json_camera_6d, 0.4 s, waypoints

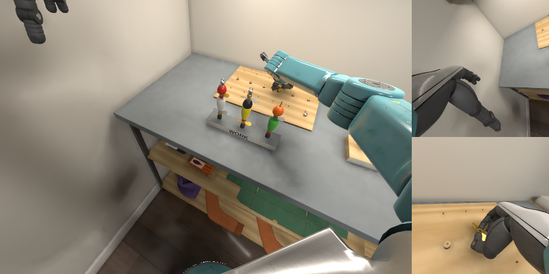R 323 -210 767, -4 30 95, 97 -22 12, 2, tips 18 33 106, 19 55 108, 7 44 72. L -224 -172 249, -14 64 75, 27 76 -59, 96, tips 15 12 123, 21 -106 124, 4 -106 125. Base. Head -19 50. Camera 1327, 0 -64 -77
{"right": {"position": [0.323, -0.210, 0.767], "rotation": [-0.247, -0.927, 0.282, 0.968, -0.223, 0.115], "gripper": 0.002, "thumb": [0.018, 0.033, 0.106], "index": [0.019, 0.055, 0.108], "middle": [0.007, 0.044, 0.072]}, "left": {"position": [-0.224, -0.172, 0.249], "rotation": [0.952, -0.121, 0.282, 0.272, 0.757, -0.594], "gripper": 0.096, "thumb": [0.015, 0.012, 0.123], "index": [0.021, -0.106, 0.124], "middle": [0.004, -0.106, 0.125]}, "base": [0.000, 0.000, 0.000], "head": [-0.333, 0.880]}

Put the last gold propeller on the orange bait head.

{"right": {"position": [0.312, -0.216, 0.712], "rotation": [-0.331, -0.906, 0.263, 0.940, -0.294, 0.172], "gripper": 0.000, "thumb": [0.018, 0.038, 0.104], "index": [0.020, 0.049, 0.105], "middle": [0.007, 0.044, 0.068]}, "left": {"position": [-0.224, -0.172, 0.249], "rotation": [0.952, -0.121, 0.282, 0.272, 0.757, -0.594], "gripper": 0.096, "thumb": [0.015, 0.012, 0.123], "index": [0.021, -0.106, 0.124], "middle": [0.004, -0.106, 0.125]}, "base": [0.000, 0.000, 0.000], "head": [-0.330, 0.880]}
